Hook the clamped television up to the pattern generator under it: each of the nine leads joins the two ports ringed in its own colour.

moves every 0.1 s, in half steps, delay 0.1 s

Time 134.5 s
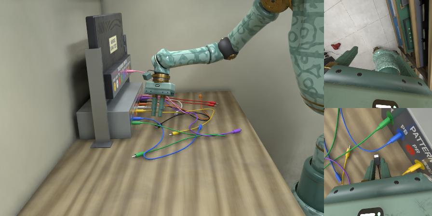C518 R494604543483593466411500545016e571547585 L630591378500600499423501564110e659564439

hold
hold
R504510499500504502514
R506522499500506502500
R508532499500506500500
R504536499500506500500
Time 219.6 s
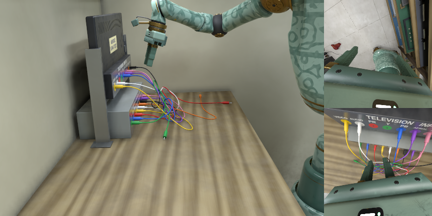C518 R489557554472595491466498594028e563525596 L630591378500600499423501564110e659564439

R549548393506442487500
R543556395508440488500
R536564401508438488500e446478466
R529568408509440490500e438470458
R516556437507454493500
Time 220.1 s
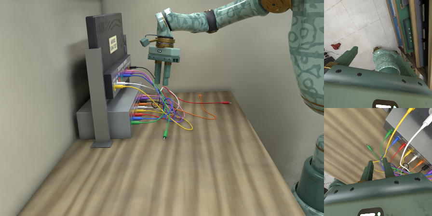C518 R501573525489599489420498560028e550518589 L630591378500600499423501564110e659564439

R506542464505468495500e461462474
R502534477502478498500e468458479
R502532477502480498500e467456475
R501530480504480497500e471468472
R497532482504480499500
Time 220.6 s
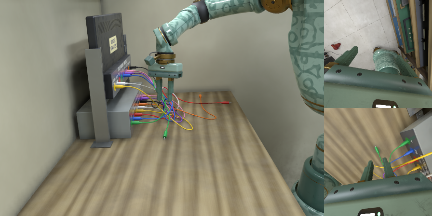C518 R502583517494599491408498540028e541508582 L630591378501600499424501564110e659564439

R491560483504474499500
R487592482506468497500
R488594490506476497500
R492574501
R497540509500498502500
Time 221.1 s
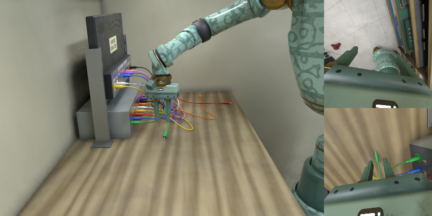C518 R500600514498600494402499521028e542527575 L630591378501600499424501564110e658564439

R499514506
hold
hold
hold
hold
hold
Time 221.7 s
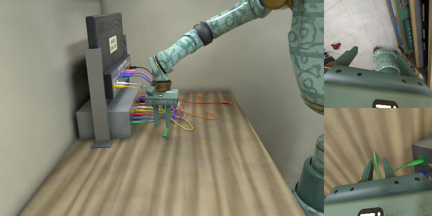C518 R499604515497600494402498521028e544530574 L630591378500600499423501564110e659564439

R505506503502502500505
R509514505502502498500
R511520506502502498500
R512522508502502498500
R509524507502502498500
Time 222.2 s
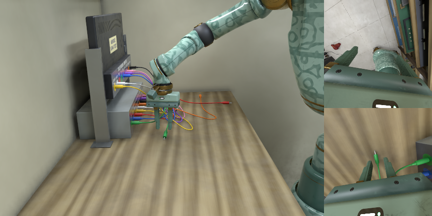C518 R501608516498600496402499522033e544532574 L630591378500600499423501564110e659564439

R505524503
R502520502
R500514502
R502508502
R500504502
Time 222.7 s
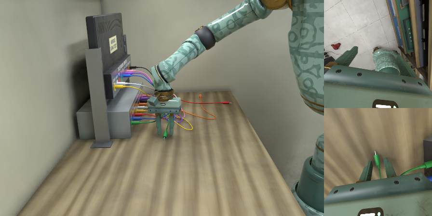C518 R502613517499600496403500523033e545534573 L630591378500600499423501564110e658564439

hold
hold
R500498500500500500467
hold
hold
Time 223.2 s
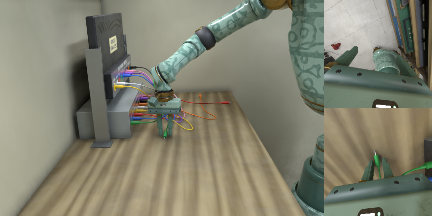C518 R502613517499600496403500523012e546535573 L630591378500600499423501564110e658564439

hold
hold
hold
R501476492500502500500
R501454484498508500500
R504448475492532503500
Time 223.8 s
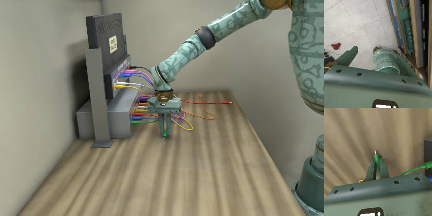C518 R502610516499600496403500524011e544532573 L630591378501600499423501564110e658564439

R507458470487558506500
R508468472483574509500e505486519
R507474479484578511500e510490521
R506474485484582515500e509492519
R506470489487582518500e509494515
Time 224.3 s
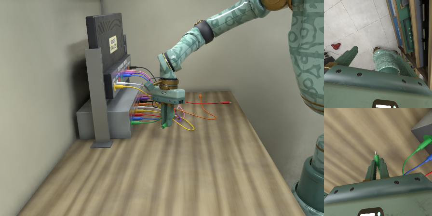C518 R503601510489599488426499567011e545529577 L630591378501600499423501564110e658564439

R505466495489582518500
R502460502491582520500
R499446516495576519500
R495430531499566516500
R489430546499542508500e487432522
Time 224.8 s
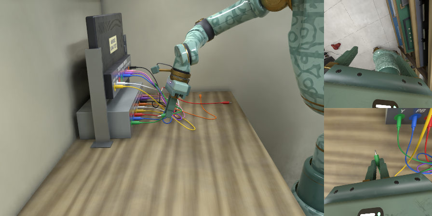C518 R504591510465594496489500599011e546526579 L630591378500600499423501564110e659564439

R486436551e506444536
R485440553500502500500e534490543
R475440571e556532543
R465440593
R457450607
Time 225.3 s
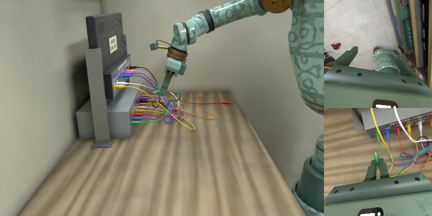C518 R499574523461592502507501600011e551520588 L630591378500600499423501564110e658564439

R449464610
R439484609
R434500604
R432512588
R432520568
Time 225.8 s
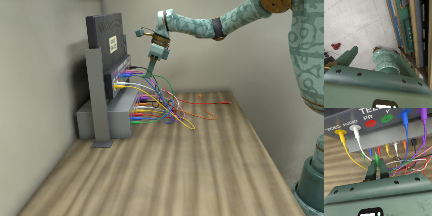C518 R485566551462592502507501600011e562528594 L630591378500600499423501564110e658564439

R440520544
R453516524
R473510511
hold
R498500500
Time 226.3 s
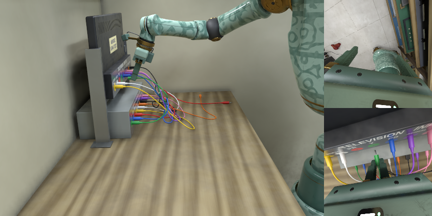C518 R472571561462592503507500600011e558528591 L630591378500600499423501564110e658564439

hold
hold
R498498500
R494498499
R492498499
R490498500
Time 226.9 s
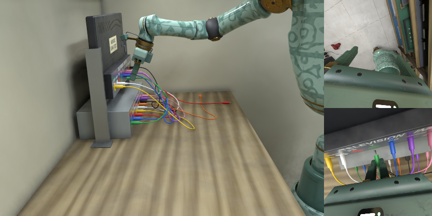C518 R471570561461592503507500600011e557527590 L630591378500600499423501564110e658564439

R490498500
R490498502
R490498502
R490500502
R488500502
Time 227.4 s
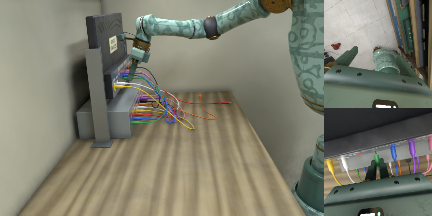C518 R468570561462592502507500600011e555526589 L630591378500600499423501564110e658564439

R486500502
R486500502
R484500503
R480500503500500502500
R478500504
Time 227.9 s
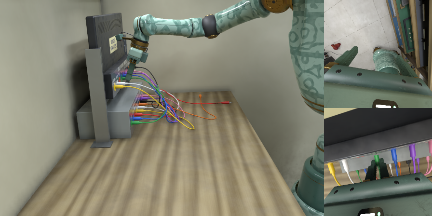C518 R466570561462593502507500600011e553525588 L630591378500600499424501564110e658564439

R478500504
R476500504
hold
R482500503
R488500502
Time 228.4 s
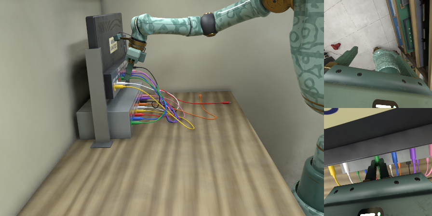C518 R465570561464593502506500600011e551523587 L631591378500600499424500564110e659564439

R490500502
hold
R490500502
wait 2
R498502500500500500500
hold
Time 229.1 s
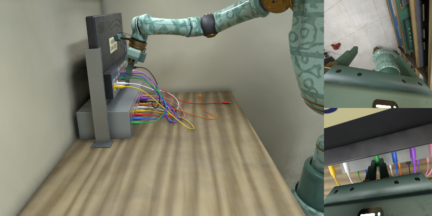C518 R465570561463593502506500600011e552524588 L630591378500600499423501564110e658564439

hold
hold
R500500500
hold
hold
